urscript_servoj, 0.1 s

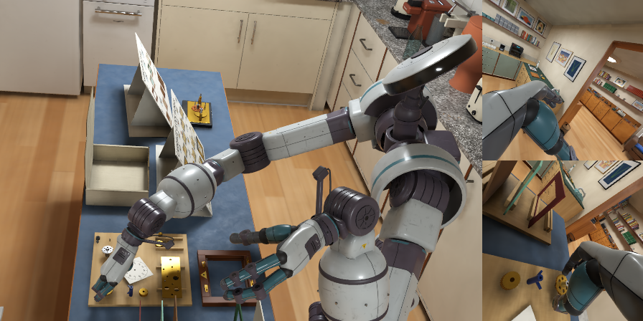R joints 71 2 -74 62 49 -46 -19, 798 257 36, 33 -9 -94, 30 95 2, 32, tips 21 22 153, 22 94 154, 9 54 93. L joints 29 52 42 135 25 -104 91, 469 636 610, 90 3 -44, -2 -99 -11, 119, tips 21 14 152, 30 -130 154, 6 -130 154. Torso joints 552. Base. Camera 520 1418 1396, -3 -81 -58, -99 -7 15
servoj([1.2374, 0.0265, -1.2850, 1.0764, 0.8591, -0.8095, -0.3394]) # right
rq_move(187) # right
set_thumb([0.021, 0.022, 0.153]) # right
set_index([0.022, 0.094, 0.154]) # right
set_middle([0.009, 0.054, 0.093]) # right
servoj([0.5017, 0.9084, 0.7298, 2.3566, 0.4345, -1.8185, 1.5830]) # left
rq_move(0) # left
set_thumb([0.021, 0.014, 0.152]) # left
set_index([0.030, -0.130, 0.154]) # left
set_middle([0.006, -0.130, 0.154]) # left
set_torso([0.552])
set_base([0.000, 0.000, 0.0000])

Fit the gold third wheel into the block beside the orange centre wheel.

rq_move(205) # right
set_thumb([0.021, 0.029, 0.153]) # right
set_index([0.022, 0.090, 0.154]) # right
set_middle([0.009, 0.054, 0.092]) # right
set_base([0.000, 0.000, -0.0001])
